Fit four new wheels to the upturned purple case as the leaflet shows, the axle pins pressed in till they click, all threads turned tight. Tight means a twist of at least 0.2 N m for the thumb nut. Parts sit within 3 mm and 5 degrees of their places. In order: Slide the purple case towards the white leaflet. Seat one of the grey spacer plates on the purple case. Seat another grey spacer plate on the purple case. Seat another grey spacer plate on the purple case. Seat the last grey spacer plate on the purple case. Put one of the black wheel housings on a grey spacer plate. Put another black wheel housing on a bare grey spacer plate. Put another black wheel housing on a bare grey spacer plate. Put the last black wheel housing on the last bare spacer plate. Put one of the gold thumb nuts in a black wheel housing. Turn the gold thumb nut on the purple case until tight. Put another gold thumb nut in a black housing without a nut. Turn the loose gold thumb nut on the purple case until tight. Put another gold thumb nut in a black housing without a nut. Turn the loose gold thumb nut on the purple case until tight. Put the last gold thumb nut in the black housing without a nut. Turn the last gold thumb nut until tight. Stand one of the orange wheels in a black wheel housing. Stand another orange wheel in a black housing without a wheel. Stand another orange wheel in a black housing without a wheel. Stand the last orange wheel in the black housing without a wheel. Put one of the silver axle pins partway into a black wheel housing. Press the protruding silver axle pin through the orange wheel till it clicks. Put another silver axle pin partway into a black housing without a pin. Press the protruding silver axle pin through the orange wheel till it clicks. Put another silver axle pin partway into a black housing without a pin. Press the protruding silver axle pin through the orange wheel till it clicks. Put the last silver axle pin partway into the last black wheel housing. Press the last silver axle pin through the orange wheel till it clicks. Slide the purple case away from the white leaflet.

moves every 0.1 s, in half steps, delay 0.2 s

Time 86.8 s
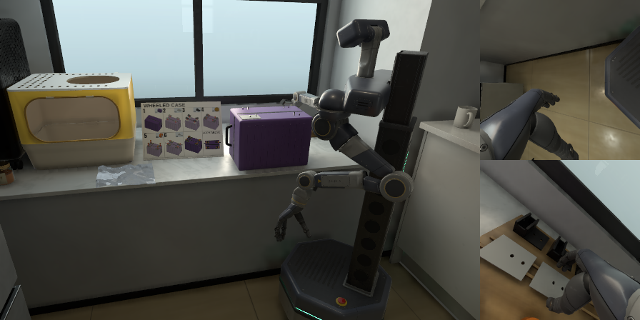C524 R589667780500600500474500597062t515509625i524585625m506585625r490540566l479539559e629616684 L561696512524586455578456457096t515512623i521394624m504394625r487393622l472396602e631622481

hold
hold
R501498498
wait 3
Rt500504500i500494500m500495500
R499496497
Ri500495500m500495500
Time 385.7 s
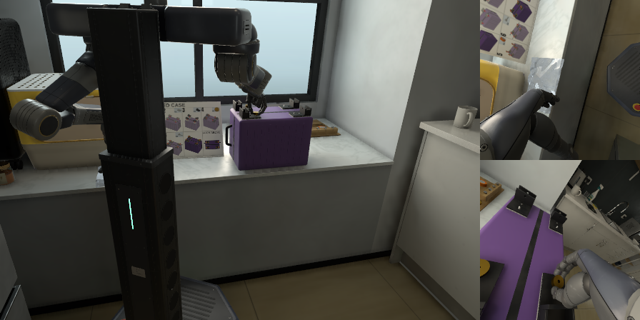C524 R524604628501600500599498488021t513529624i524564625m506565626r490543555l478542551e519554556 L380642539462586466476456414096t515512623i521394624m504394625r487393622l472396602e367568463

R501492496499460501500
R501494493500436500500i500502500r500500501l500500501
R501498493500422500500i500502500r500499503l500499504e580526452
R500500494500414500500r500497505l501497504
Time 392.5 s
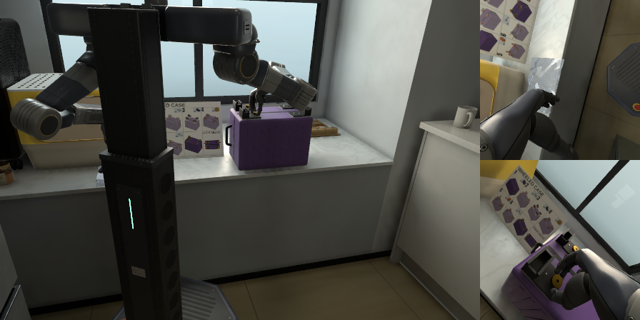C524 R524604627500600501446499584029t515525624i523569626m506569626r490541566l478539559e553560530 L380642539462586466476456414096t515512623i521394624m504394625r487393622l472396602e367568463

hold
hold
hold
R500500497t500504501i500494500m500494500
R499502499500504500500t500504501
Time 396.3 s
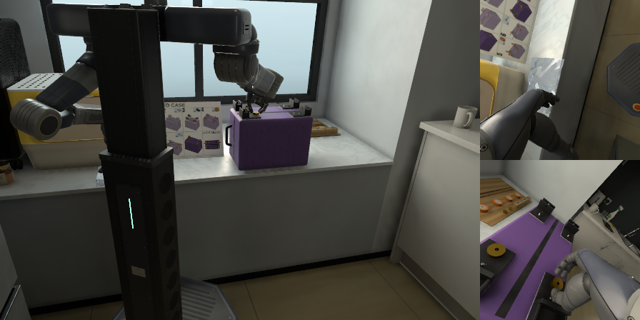C524 R524603628501600500595499532027t513526623i523566625m506568625r491542556l478542551e533557549 L380642539462586466476456414096t515512623i521394624m504394625r487393622l472396602e367568463

R497506494501410501500l500500502
R499504496500410500500r500500502l501500502
R499502496500410500500t501500500l501499502e550504445
R500500497500412503500r500499503l501499503
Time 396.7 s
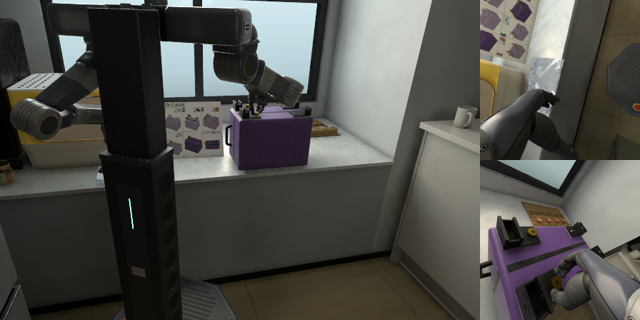C524 R524604627501600501553499585029t514525624i524568626m506569625r490541560l478540555e548561536 L380642539462586466476456414096t515512623i521394624m504394625r487393622l472396602e367568463

R500500497500416503500r500499503
R501500499501420501500r500499503
R503498500501424501500r500500502l500500502
R503496500500428503500r500500502
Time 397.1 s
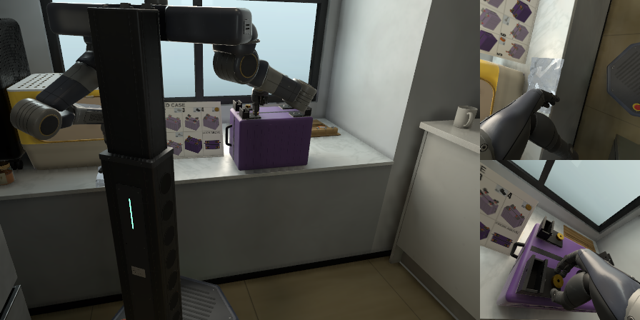C524 R524605627501600501492499600029t514525624i524568626m506569625r490540564l479539558e555561528 L380642538462586466476456414096t515512623i521394624m504394625r487393622l472396602e367567463

R500496500500432503500
R500498500501446501500e491490521
R500498500500462500500
R500498497500480500500
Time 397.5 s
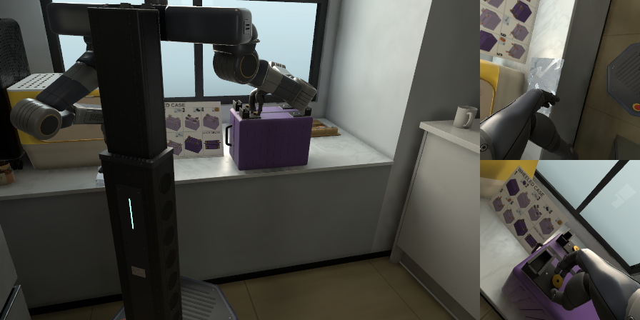C524 R524604627499600501446499584029t514525624i524568626m506569625r490540566l478539559e554560530 L380642539462586466476456414096t515512623i521394624m504394625r487393622l472396602e367567463

hold
hold
hold
Rt501503501i500495500m500497501
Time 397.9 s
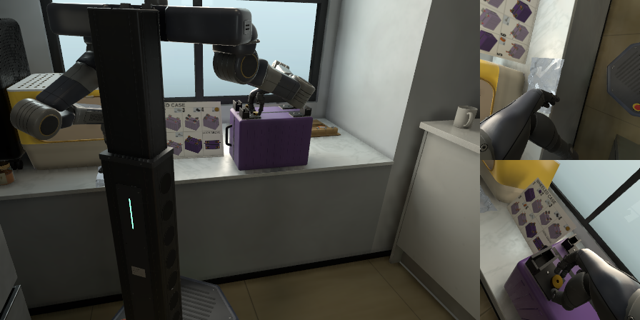C524 R524604627499600501439499579029t514525624i524568626m506569625r490540566l478539559e553559531 L380642539462586466476456414096t515512623i521394624m504394625r487393622l472396602e367567463

R500502497500504500500t501504501m500496501
R499502499500514500500t500505500m500495500
R499502499501524499500t500503499i499498499m500499499
R500502497501538499500t501509497i499495498m500497498r500501498l500500499
R500502497500552500500t502516495i499492497m500495497r500500497l501500497
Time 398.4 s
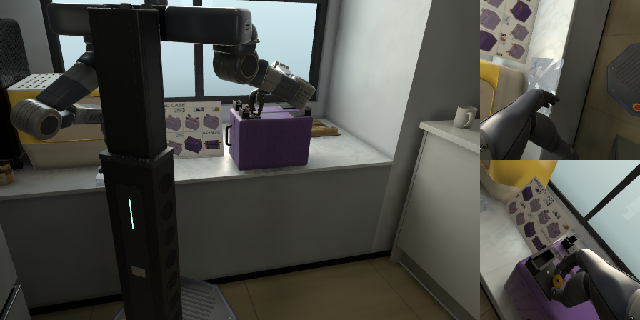C524 R524605627499600501445499583023t515527625i524565626m506565626r490540566l478539559e554560530 L380642539462586466476456414096t515512623i521394624m504394625r487393622l472396602e367567463

R499500499500560500500t503518494i499491497m500493497r500500497e510496490
R497498500500562500500i498491497r500500497l501501497
R497498500500564500500t504519494i498489497m500492497r500500497
R497498500500566500500t504520494m500491497r500500497l500500498
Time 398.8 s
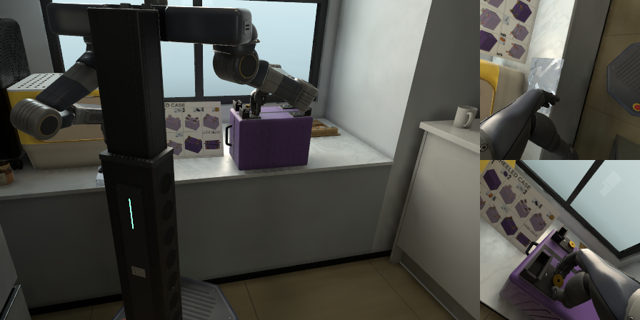C524 R524605627500600501481499598019t514530624i524564625m506564624r490540563l479539557e556560527 L380642538462586466476456414096t515512623i521394624m504394625r487393622l472396602e367568463

R497500500500570500500r500500497l500500498e479500527
R499500501500574500500l500500498
R499498501500576500500m500492497r500501498l500501498
R499500501500576500500e454492553
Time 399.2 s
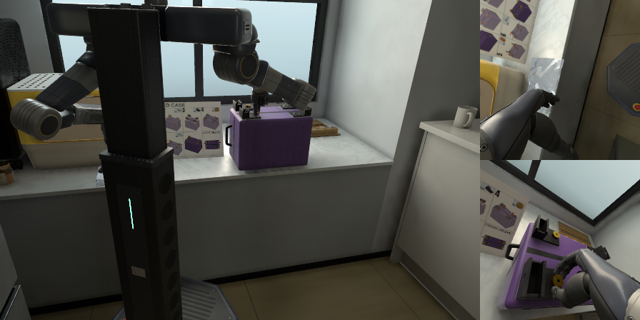C524 R524605627500600501537499593019t514529624i524563625m506563624r490540559l479540553e552560532 L380642538462586466476456414096t515512623i521394624m504394625r487393622l472396602e367568463

R499500501499576499500t505519494i498492498m500494498r500501498l500501498
R499500501499576499500t505518495
R499500501500576500500t505517495i498493498m499495498r500501499l500501499
R499500501500576500500t505516495r499502499e430480555
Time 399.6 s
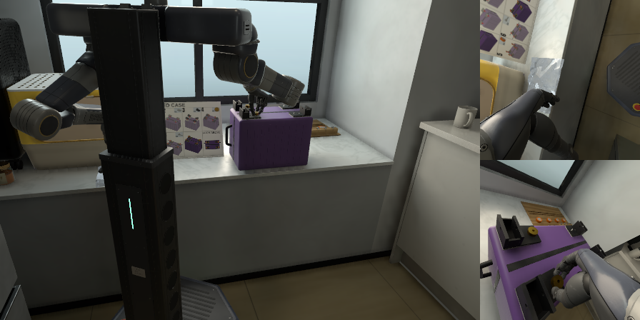C524 R524605627501600501581499558019t513529624i524562625m506563625r490541557l478541551e541559543 L380642538462586466476456414096t515512623i521394624m504394625r487393622l472396602e367568463

R499500501499576501500t506515496i499494498m500496498
R500500503499572501500
R499500501500558500500
R499500501500540500500t506516495m500495498
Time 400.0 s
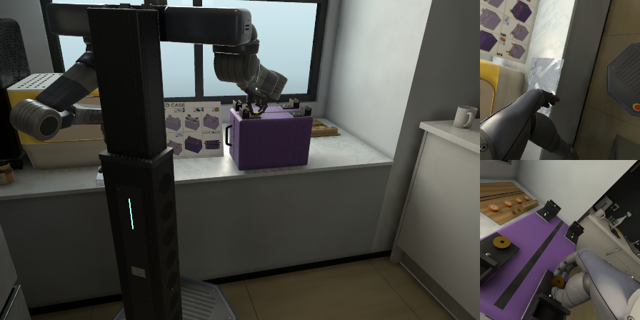C524 R524605628501600500599499512019t513529624i523562625m506564624r490543556l478542551e526555553 L380642539462586466476456414096t515512623i521394624m504394625r487393622l472396602e367568463

R500500500499520501500t506517495i499493498m500494498
Rm500493498
R500500500500502500500t506518495
hold
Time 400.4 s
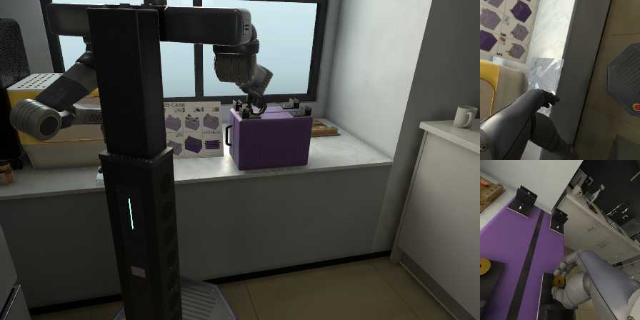C524 R524605628501600500599499488019t514530624i524562625m506564624r490543556l478542551e519553556 L380642539462586466476456414096t515512623i521394624m504394625r487393622l472396602e367568463

hold
R500498500499498501500t505513496i499494498m500495498
R501496501499496501500t502504499i500498499m500498499
R501492501500492503500t500499500i500501500m500501500
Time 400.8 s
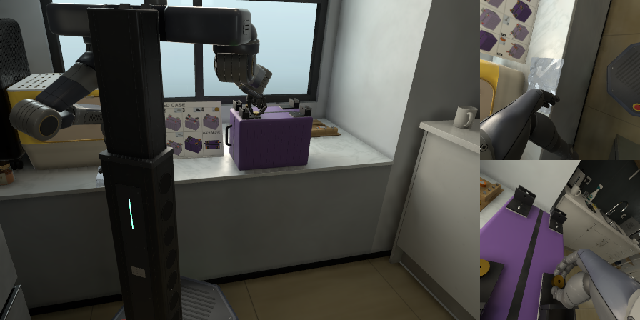C524 R524605628502600500599498487019t514530624i524562625m506565625r490543556l478542551e519553556 L380642538462586466476456414096t515512623i521394624m504394625r487393622l472396602e367568463

R503488500501482501500t500498500i500502500m500502500
R501490499500460500500t500498500i500504500m500503500
R501496496499438501500t500498500e570518465
R501498493499422501500m500501500
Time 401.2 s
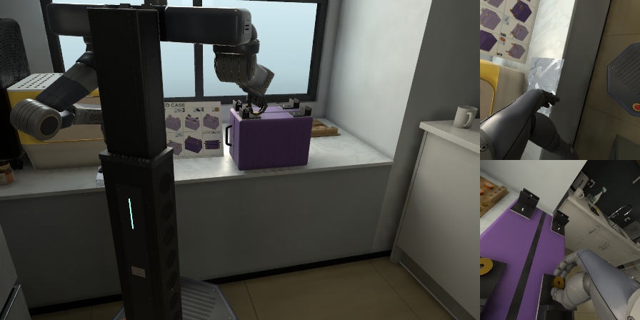C524 R524603629502600500600498503024t513526624i524565625m506567625r490543556l478542551e525555554 L380642539462586466476456414096t515512623i521394624m504394625r487393622l472396602e367568463

R500500492499412501500
R498502493499410501500e578516439
R499504496501410501500
R497504497501410501500
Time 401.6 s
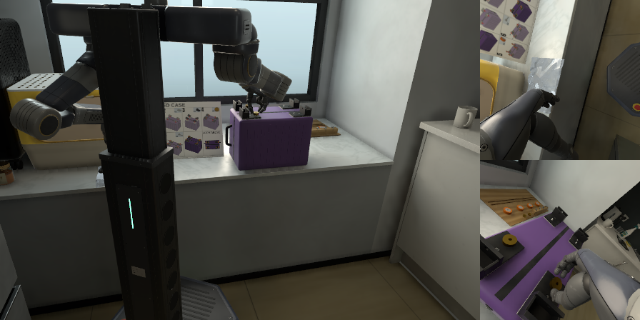C524 R524603628501600500584499555027t514525624i524567625m506568625r490543556l478542551e542559542 L380642539462586466476456414096t515512623i521394624m504394625r487393622l472396602e367568463

R497504497500410500500e550504445
R500502497500412500500t501500500i500502500r500498504l501498503
R501498496500414503500m500501500r500499504l500499503
R501498499500420503500r500498507l501498505
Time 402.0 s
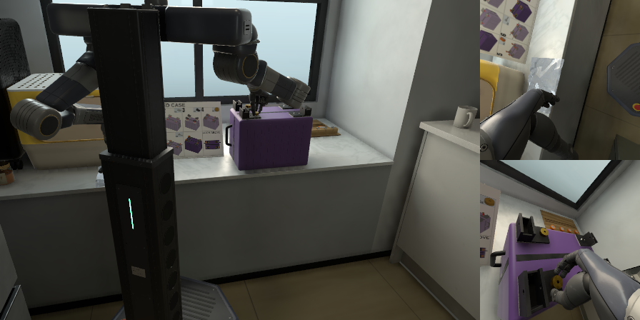C524 R524605627502600501523499597028t514525624i524567625m506568625r490542557l478541552e553560531 L380642539462586466476456414096t515512623i521394624m504394625r487393622l472396602e367567463

R503498500501424501500l500499503
R503498500501428501500r500499505
R501496499501432501500t501500500r500500502l500500502
R499496499501444501500r500500502e491490521
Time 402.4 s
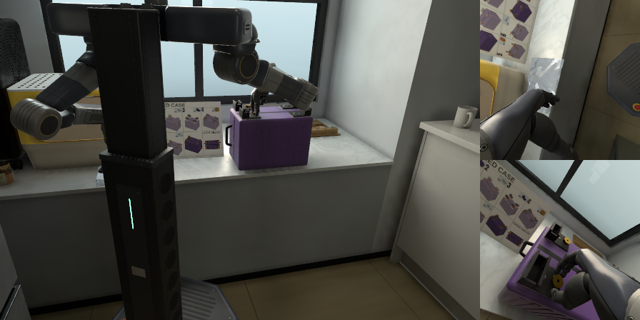C524 R525605627501600501472499596029t514525624i524568625m506569625r490540563l478540556e555560528 L380642539462586466476456414096t515512623i521394624m504394625r487393622l472396602e367567463

R499498499501462501500
R500498500500480500500l501500502
hold
hold
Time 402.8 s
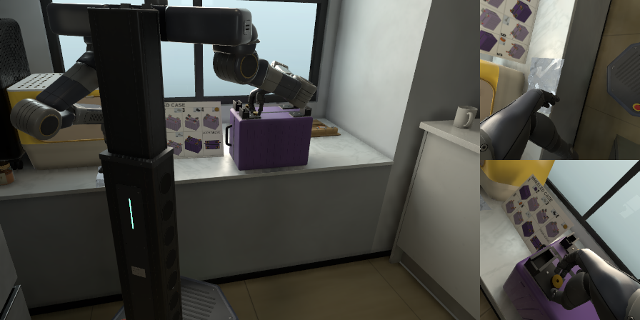C524 R525604627499600501439499579029t515525624i524568625m506569625r490540566l478539558e553559531 L380642539462586466476456414096t515512623i521394624m504394625r487393622l472396602e367568463

hold
R500502497500502500500t500505500i500497500m500496500
R500502497500504500500
R499502499500514500500i500497500m500496500
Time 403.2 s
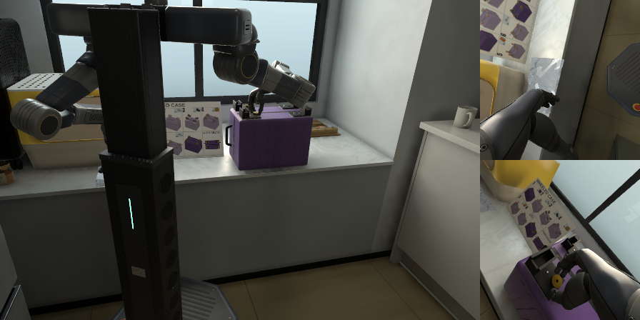C524 R525605627499600501440499580025t515527624i524567625m506567625r490540566l479539559e553559531 L380642539462586466476456414096t515512623i521394624m504394625r487393622l472396602e367568463

R497502500500524500500t500499500m500499500
R497502497500538500500t501508498i499498500m500497499r500500499l500500499
R499500499500552500500t502517495i499494498m500494497r500500497l500500497
R497498500500560500500t502523492i498491497m500491496
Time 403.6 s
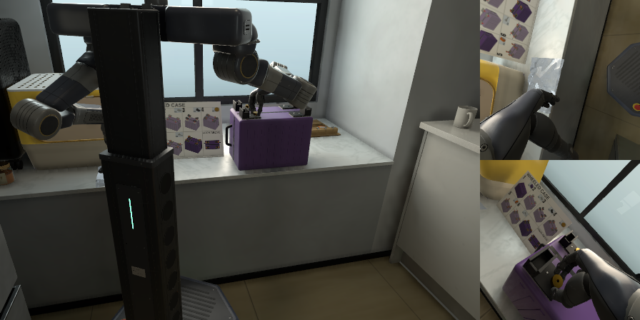C524 R525605627499600501454499589022t515528624i524565625m506565625r490540566l479540559e555559529 L380642539462586466476456414096t515512623i521394624m504394625r487393622l472396602e367568463

R497498500500562500500t502521493r500500497l501500497e504492499
R497498500501564499500t503521493i499491498m500491497r500500497l501501498
R496498501501566499500l501501498
R496498501500570500500r500500497l500500498
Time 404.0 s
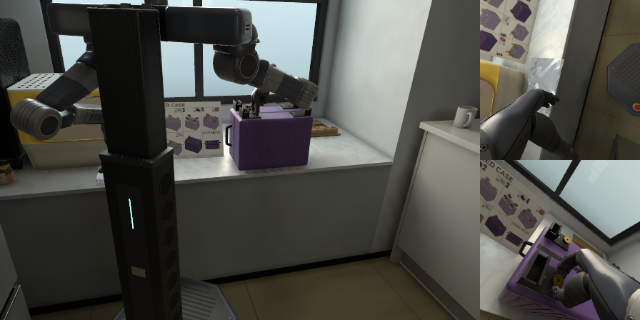C524 R524605627500600501499499600019t514530624i523564625m506564624r490540562l479540556e556559528 L380642538462586466476456414096t515512623i521394624m504394625r487393622l472396602e367567463

R496498501500574500500l500500498e471496539
R497498503500576500500r500501497l500500498
R497498503499576499500t505520494i498493498l500501498
R497498503499576499500
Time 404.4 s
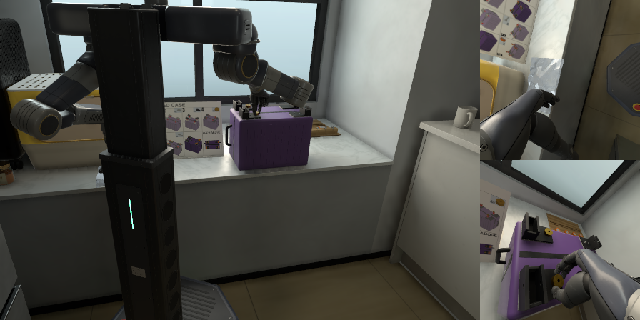C524 R524605627500600501550499586018t513530624i524563625m506563624r490540559l479540553e550559535 L380642538462586466476456414096t515512623i521394624m504394625r487393622l472396602e367568463

R497498503500576500500t506519494i499494498m499493497r500501498l500501499e442488555
R497498503501576499500t506518494i499495498l500501499
R499498504499576499500t506517495m500494498r500501499
R499498504499574499500r500502499
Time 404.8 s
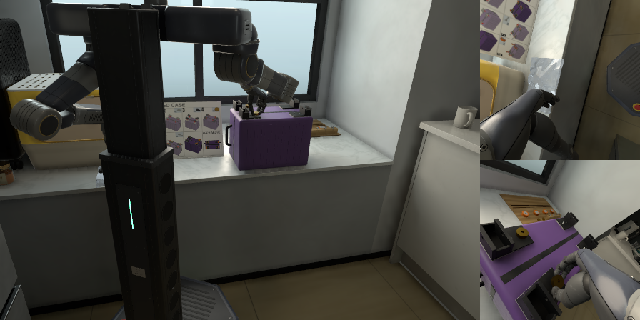C524 R524605627501600501589499546019t513530624i524563625m506563624r490541556l478542551e538558546 L380642538462586466476456414096t515512623i521394624m504394625r487393622l472396602e367568463

R499498504500572500500t506521493i499493498m500492497
R500498503500558500500
R501498501500540500500m500491496
R500498500500522500500
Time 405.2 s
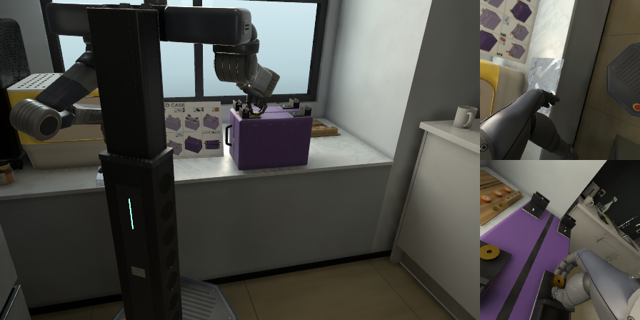C524 R524605628501600500600499497019t513530624i523563625m506564625r490543556l478542551e522554555 L380642539462586466476456414096t515512623i521394624m504394625r487393622l472396602e367568463

hold
hold
R501496501500498500500t505516495i499494498m500493497
R501494501500496500500t502506498i500498499m500498499
